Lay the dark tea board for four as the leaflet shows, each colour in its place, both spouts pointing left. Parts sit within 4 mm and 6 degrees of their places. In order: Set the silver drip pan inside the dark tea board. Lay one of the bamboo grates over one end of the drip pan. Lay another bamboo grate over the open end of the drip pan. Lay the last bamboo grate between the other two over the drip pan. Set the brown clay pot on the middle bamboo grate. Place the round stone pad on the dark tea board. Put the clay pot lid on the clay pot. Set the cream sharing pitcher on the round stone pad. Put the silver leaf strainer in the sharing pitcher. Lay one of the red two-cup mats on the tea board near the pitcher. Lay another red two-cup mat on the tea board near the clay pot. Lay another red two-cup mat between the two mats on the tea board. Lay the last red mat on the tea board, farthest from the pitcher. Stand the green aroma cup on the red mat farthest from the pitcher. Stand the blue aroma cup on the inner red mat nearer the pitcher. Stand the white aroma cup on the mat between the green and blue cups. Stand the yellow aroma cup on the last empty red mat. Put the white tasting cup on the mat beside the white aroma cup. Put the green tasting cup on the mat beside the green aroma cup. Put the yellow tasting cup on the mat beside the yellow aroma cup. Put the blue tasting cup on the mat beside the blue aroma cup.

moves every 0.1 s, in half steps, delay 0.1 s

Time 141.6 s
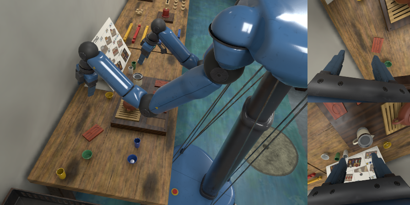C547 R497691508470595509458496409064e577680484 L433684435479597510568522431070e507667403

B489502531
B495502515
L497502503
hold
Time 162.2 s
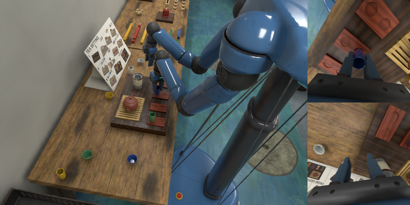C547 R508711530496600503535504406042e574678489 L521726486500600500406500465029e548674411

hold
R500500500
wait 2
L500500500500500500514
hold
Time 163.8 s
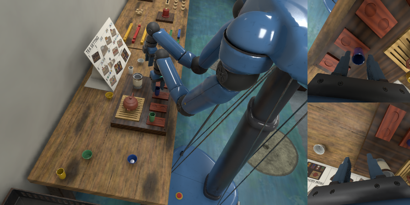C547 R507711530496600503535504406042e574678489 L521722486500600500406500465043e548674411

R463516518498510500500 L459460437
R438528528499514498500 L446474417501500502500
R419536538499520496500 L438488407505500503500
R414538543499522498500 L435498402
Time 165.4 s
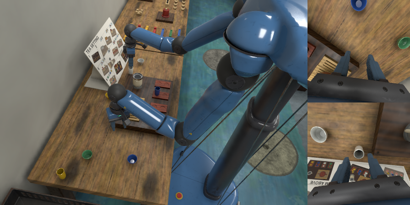C547 R479724545500600500510500400045e547659504 L471717407500600501406500465043e542681379

L434508398
L437506403
L441506410
L452506427500500500500
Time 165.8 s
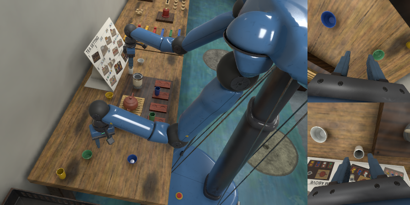C547 R479724545500600500510500400045e547659504 L456718385500600500406500465043e533679375

L465504449
L482500473
L494500490
hold
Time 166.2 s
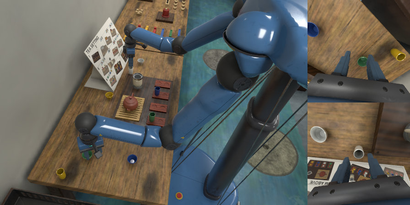C547 R479724545500600500510500400045e547659504 L449720373500600501406501465043e527677372

hold
R500516500
R500536500
R500552500
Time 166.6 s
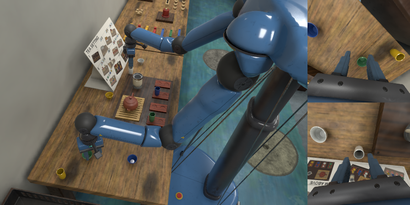C547 R479726545500600500510500400045e547659504 L448720373500600500406500465043e527677372

R500558500
R500546500
R500528498
R500512498
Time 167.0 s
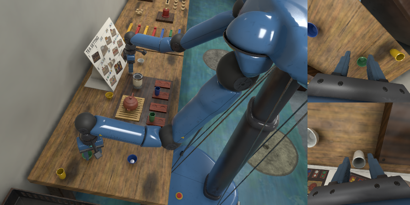C547 R479737545501600500510500400045e545656506 L448720373500600500406500465043e527677372

R500502500
hold
R502500500500500500481
hold
R500500500
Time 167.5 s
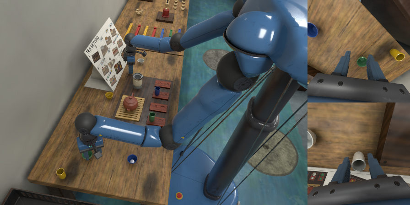C547 R479739545500600500510500400045e544656506 L448720373500600500406500465043e527677372

hold
hold
R500500500
hold
R500500500500500500494
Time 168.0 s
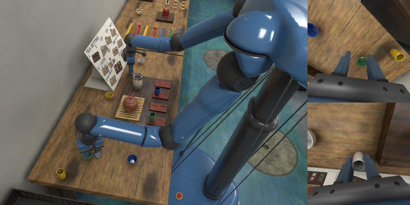C547 R479739545500600500510500400031e544656506 L448720373500600500406500465043e527677372

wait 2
R502488500 L479502493504490501503
R502472499 L455504483507480504500
R509448490 L426508472511468507500
R518430477 L406510463514460510500
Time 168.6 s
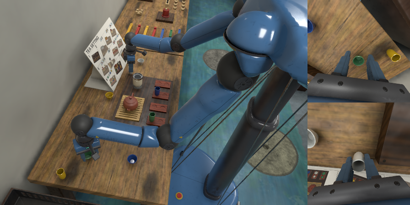C547 R479736545500600500510500400031e545657505 L444720372499600503409500458043e523675371

R530420462 L401508460514456510500
R541418450500500500500 L404508461512458511500
R550422436501500502500 L419506469510464511500
R557428425503500505500 L440504476508472510500
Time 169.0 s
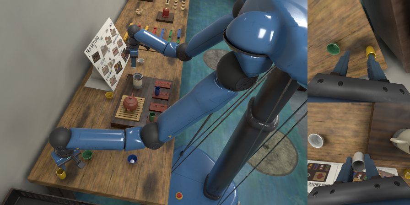C547 R485719537499600501510501400031e555667498 L422723364490599511427500432046e508666366

R557440417505500514500 L466502486504484507500
R554450412507500522500
R551460405507500522500
R549470398504500517500
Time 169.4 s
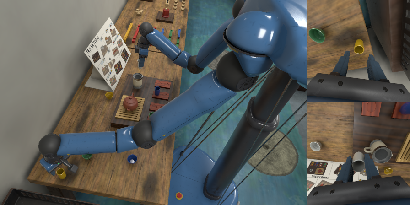C547 R497706520489599505509506401031e571678486 L414723360484598514436500423046e502661363

R546482392499500514500 L500500500
R543492387496498509500
R537504386493498504500
R535516385490500498500
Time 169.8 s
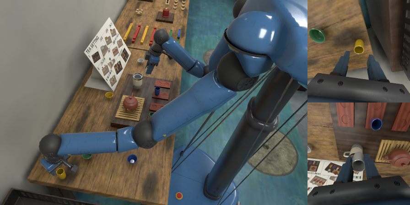C547 R507701496477597506509509401031e588683475 L414723360484598513436500423046e503661363

R531534386490500491500
R526550391491498486500
R522566409494498480500
R517578428497500477500
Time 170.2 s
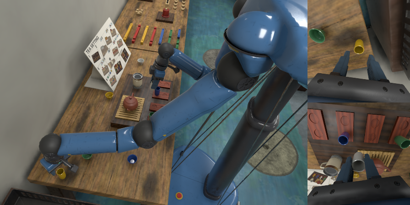C547 R514708472483599501509502400031e596684472 L414723360484598513436500423046e503661363

R513570456499500479500
R509552481500500482500
R503528497500500490500
hold
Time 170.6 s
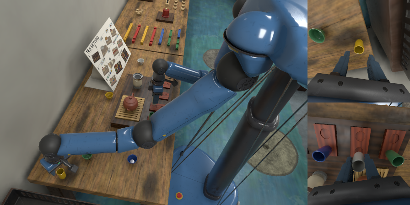C547 R517722461499600500509500400031e594684471 L414723360484598513436500423046e503661363

R500500500500500500500
hold
L500500500
R502508499 L497514503
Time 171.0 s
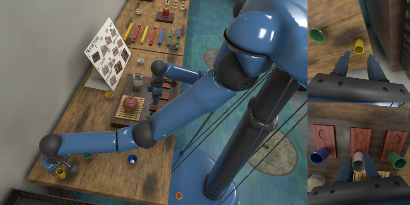C547 R517723461500600500509500400031e594684471 L414723360484598513436500423046e503661363

R502516499500500498500 L495532505
R502518500 L495548505
R500516500 L495558503
R500510500 L498548501
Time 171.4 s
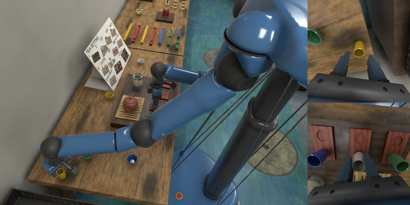C547 R517726461501600500509500400031e594684471 L413730361484598513436500423046e501659363

L500532502
L500514500
L502504500
hold
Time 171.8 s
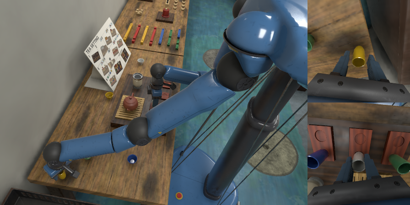C547 R517728461501600500509500400031e594684471 L413738361484598513436500423046e498656363

L502500500500500500480
L500500500
hold
L500500500
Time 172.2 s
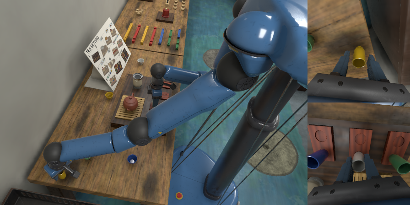C547 R517728461501600500509500400031e594684471 L413738361484598513436500423046e498657363

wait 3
L500500500500500500495
hold
hold
R500500500500500500512
hold
hold
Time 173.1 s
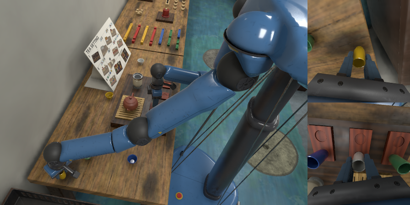C547 R517728461501600500509500400031e594684471 L413738362484598513436500423030e498656363

hold
R500496500 L500496500
R500484498500500502500 L500484500
R498470500501500506500 L506468508
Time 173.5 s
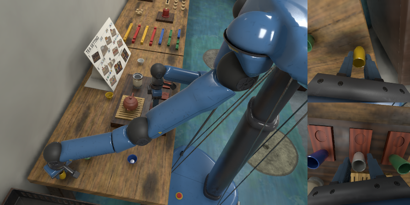C547 R517727461501600500509500400043e594684471 L413738362484598513436500423030e498657363

R498456500500500510500 L519448525500504500500
R498446508499500512517 L533434545500508500500
R494444527499502512500 L548430565500510500500
R490454553500504510500 L560434578500512498500
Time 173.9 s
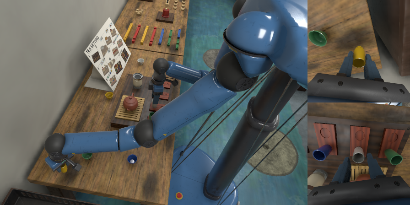C547 R516718461494600500509501400043e595684471 L416728367484598514434500425030e505664366

R485480583501506504500 L564442587500514498500
R481504605500506498500 L565448591500514498500
R479514614501508494500 L569456592500514498500
R481516617501508494500 L569460592500514500500
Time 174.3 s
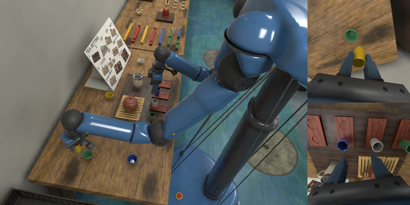C547 R513713478490600500506501400060e593684473 L430714385485598515427500431030e517672373

R481516617501508496500 L570464595500514500500
R481516617500508500500 L572468597500514498500
R478516618501508504500 L572472597500516498500
R476516618501508506500 L572474597502516499500
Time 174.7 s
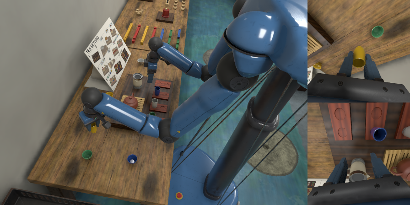C547 R509717504493600500500500400060e584682478 L446706405487598516421499439030e527676380

R476516618503508507500 L571478599502514499500
R477516616503508507500 L571482599500514498500
R479516616503508507500 L573486600500516500500
R478516618502508509500 L573488600500516500500
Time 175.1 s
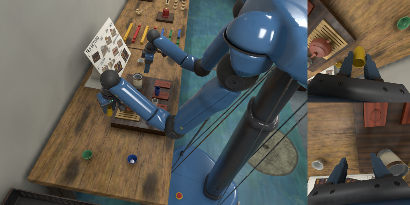C547 R504720530488599501493500400060e576679488 L462701427489598517414500448030e533678385

R476516618502508509500 L573492600500516498500
R477516616503508507500 L573496600502516499500
R478516612501508506500 L573500600502514499500
R481512598501506506500 L574504598500514500500
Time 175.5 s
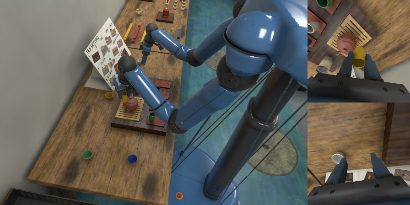C547 R499724556483599502488500401060e568673501 L478699449491598519409500459030e538678392

R486508575503506505500 L574506598500516500500
R490506549 L572510597502516499500
R495502521 L572514597502514499500
L572518595502514500500
